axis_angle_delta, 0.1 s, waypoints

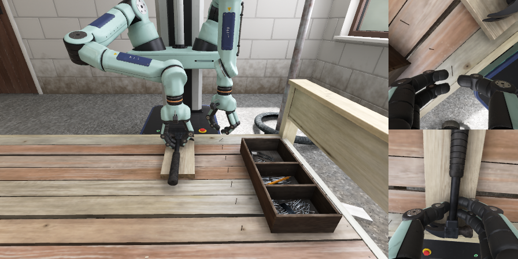R 512 11 393, -1 2 -100, 1 -100 -2, 13, tips 0 -18 176, 15 18 177, -15 17 177. L 422 205 400, 0 0 -100, -63 -78 0, 15, tips 0 20 159, 15 -18 160, -15 -18 160. Camera 1191 71 823, -88 1 -48, 1 100 0

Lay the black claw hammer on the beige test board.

right position: 0.0 0.0 0.2; rotation: 0.28 0.87 0.40 0.1; gripper: 0.0; thumb: 0.0 2.0 -0.9; index: 0.0 -1.7 -0.7; middle: 0.0 -1.6 -0.6
left position: 0.0 0.0 0.0; gripper: 1.5; thumb: 0.0 0.0 0.0; index: 0.0 0.1 0.0; middle: 0.0 0.0 0.0
